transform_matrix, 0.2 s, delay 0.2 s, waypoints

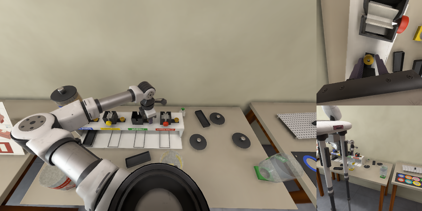R 650 57 151, 1 0 -100, -91 -43 -1, 34. Base. Head 1 49. Camera 248 1 729, 66 1 -75, 1 -100 0
matrix: 0.425 -0.905 0.010 0.650 -0.905 -0.425 -0.004 0.057 0.008 -0.008 -1.000 0.151; gripper: 0.034
base: 0.000 0.000 0.000
head: 0.009 0.848

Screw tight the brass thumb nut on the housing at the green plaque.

matrix: 0.980 -0.197 0.011 0.651 -0.197 -0.980 -0.002 0.057 0.011 0.000 -1.000 0.152
head: 0.023 0.844
